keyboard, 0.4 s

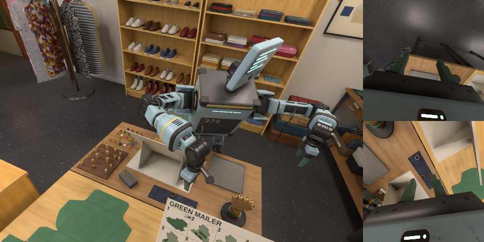R 104 675 444, 0 100 1, -62 0 -79, 40. L 721 689 644, 0 100 -1, -33 -1 -94, 71. Base. Camera 1703, 6 60 80, 100 -10 0

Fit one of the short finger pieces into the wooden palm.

B -9 -64 -8.9
